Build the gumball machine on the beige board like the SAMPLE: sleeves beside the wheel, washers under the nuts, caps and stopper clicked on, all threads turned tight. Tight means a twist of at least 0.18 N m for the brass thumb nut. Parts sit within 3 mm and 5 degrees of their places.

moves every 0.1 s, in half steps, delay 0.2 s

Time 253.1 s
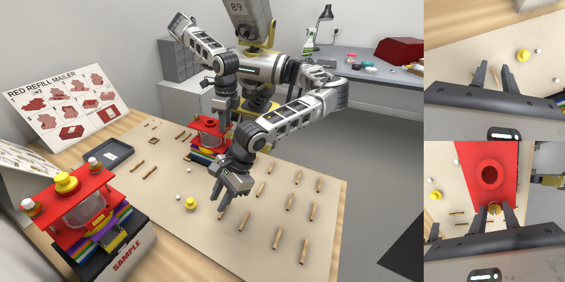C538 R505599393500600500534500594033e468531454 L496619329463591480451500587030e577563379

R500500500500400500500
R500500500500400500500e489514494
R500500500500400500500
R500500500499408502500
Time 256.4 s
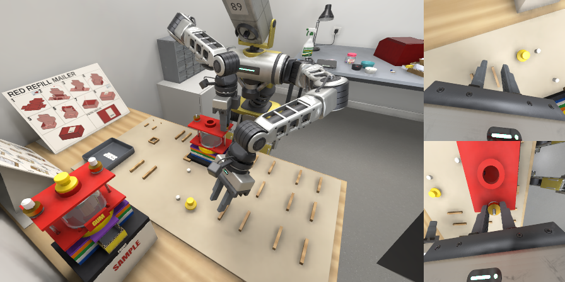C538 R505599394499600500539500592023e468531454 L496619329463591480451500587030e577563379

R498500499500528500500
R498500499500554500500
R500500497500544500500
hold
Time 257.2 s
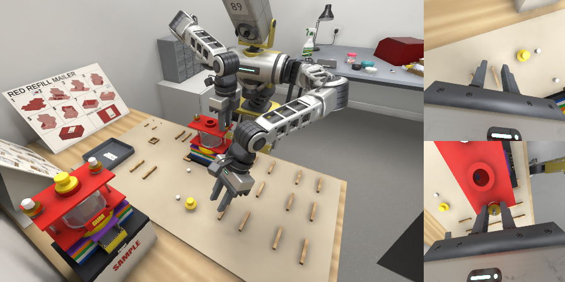C538 R505599394500600501561500579024e469530454 L496619329463591480451500587030e577563379

hold
R502496501 L499500502
R500476500 L483504510
R500450500500500500494 L463510523
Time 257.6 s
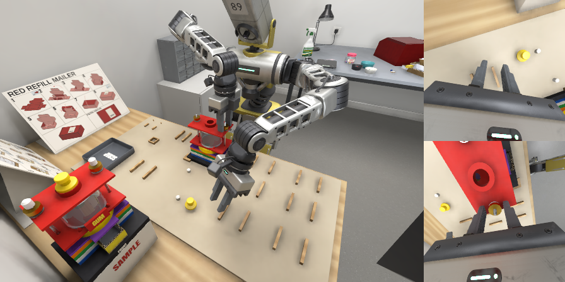C538 R505599393500600500562500578036e469530455 L496619329463591480451500587030e577563379

R494418501 L440516538
R482406501 L420520548
R440450501500504500500 L407524556
R400510501500508500500e452504522 L403528558
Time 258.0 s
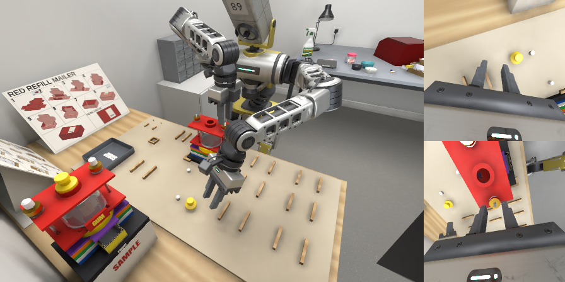C538 R504589393500600500562500578030e470527457 L489621334463591480451500587030e572563380

R379548503502508501500 L408536554
R379556503500508500500 L423540548
R380558501500508500500 L450540530
R380558501500508500500 L474534515
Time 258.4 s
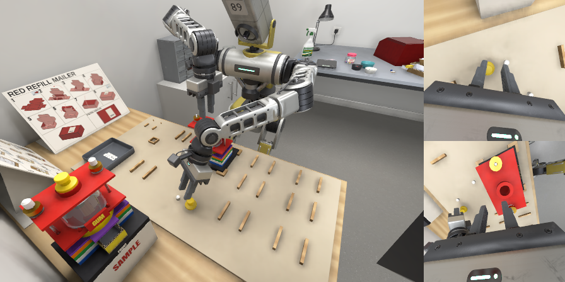C538 R486587394500600500566500575030e462527461 L469627345464591480452500587030e555567385

R380558501502508501500 L492520504
R386560503499508502500
R416578503499506502500
R449592502e466552495
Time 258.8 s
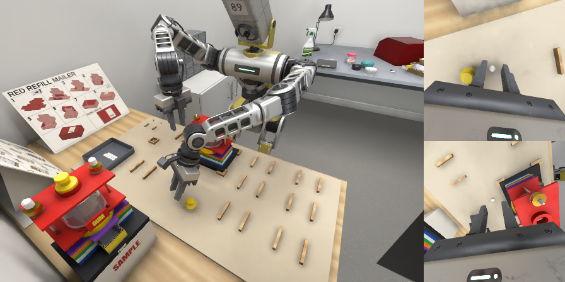C538 R461599394500600500570499571030e449534464 L462634350463591480451500587030e548572389

R478582499e476548492
R493556500
R501528498
hold
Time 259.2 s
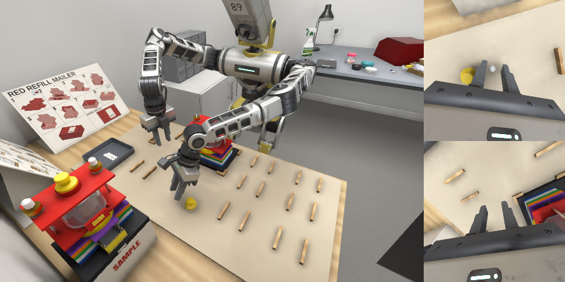C538 R448616394500600500572500570030e442544464 L462634350463591480451500587030e548572389

hold
hold
R502500501 L502514501
L504526501
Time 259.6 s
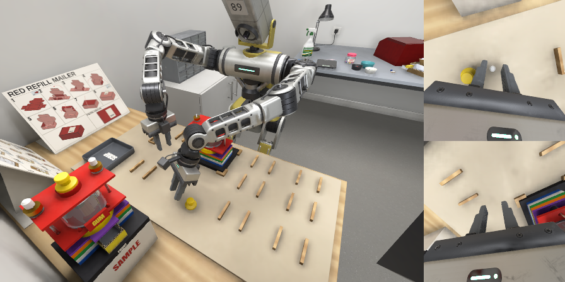C538 R448620394500600500572500570030e441546463 L462634350463591480451500587030e548572389

L504532501
L502526501
L499516502
L500506500
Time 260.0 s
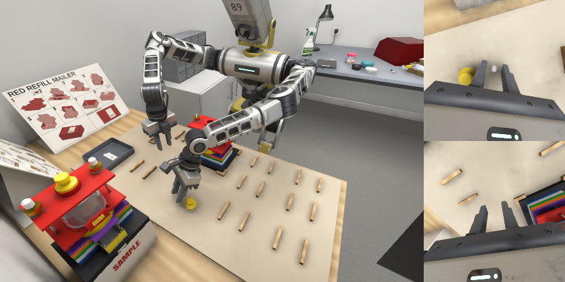C538 R448620394500600500572500570030e441546464 L463639350463591480451500587030e548574388

hold
L501500498500500500478
hold
hold
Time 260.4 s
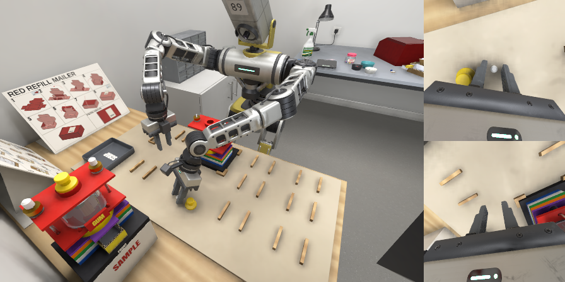C538 R448620394500600500572500570030e441546464 L463640350463591480452500587025e548575389

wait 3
L500476500
L504450505500502500500
L521424523500508500500e543438482
L541412542500516500500
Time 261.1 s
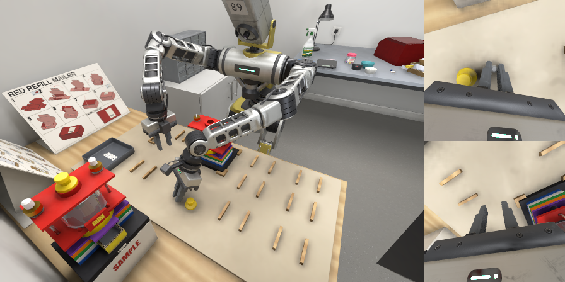C538 R448620394500600500572500570030e441546464 L463639350463591480452500587013e548574388

L557404554500520500500
L563404563501524498500
L566404566501524498500
L567406567501526498500
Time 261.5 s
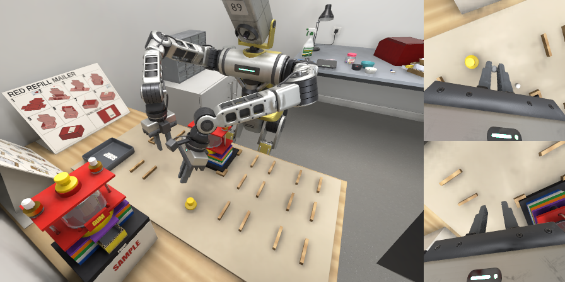C538 R448620394500600500572500570030e441546464 L470621357461590483460500592013e561560384

L567406567503526500500
L566408569503526500500
L571416572501526498500e576462511
L576430576501526498500e575470513
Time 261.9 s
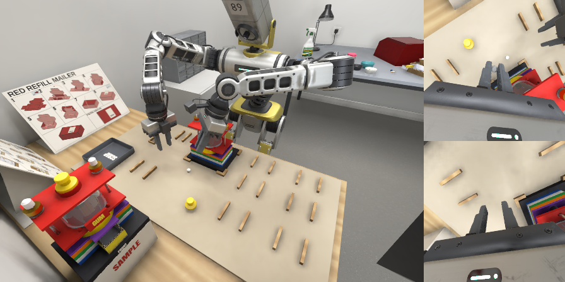C538 R448620394500600500572500570030e441546464 L482603370459591489475501597013e579548383

L576462576500524500500e574488510
L567494567500520500500e565502506
L546518546501514498500
L524524525503508500500
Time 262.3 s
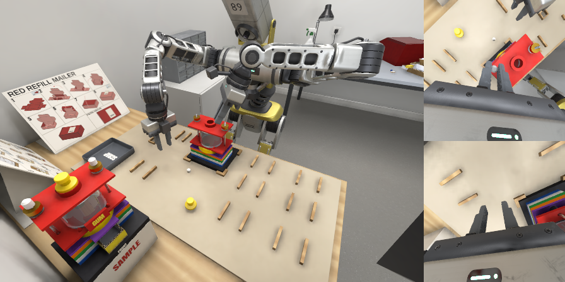C538 R448620394500600500572500570030e441546464 L500586387457590497495501600013e595542385

L510518510
hold
hold
hold
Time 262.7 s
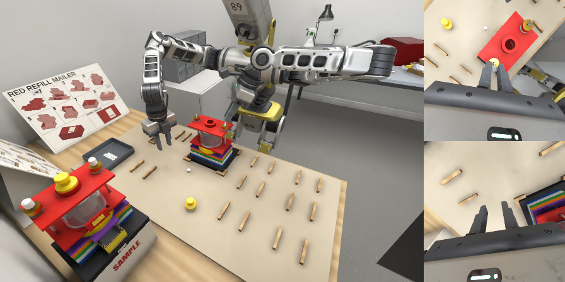C538 R448620394500600500572500570030e441546464 L506590393457590501502500600013e601545385

L489502502
L479504502
L484504501
L496504499
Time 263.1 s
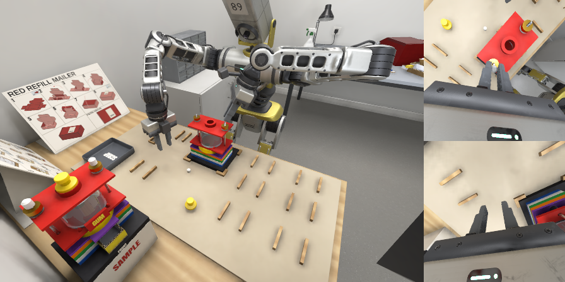C538 R448620394500600500572500570030e441546464 L505590394457590501502500600013e601544385

L501504498
L500508500
L500512500
L500516500
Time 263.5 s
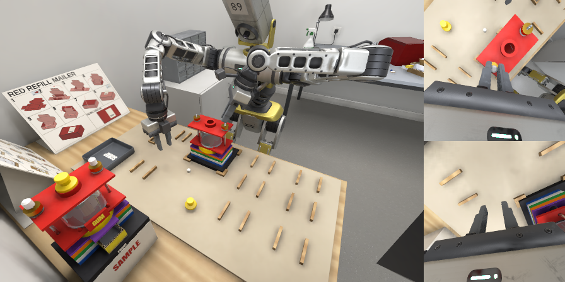C538 R448620394500600500572500570030e441546463 L504591393457590501502500600013e599544385

L500512500
hold
hold
L500500500498500499511
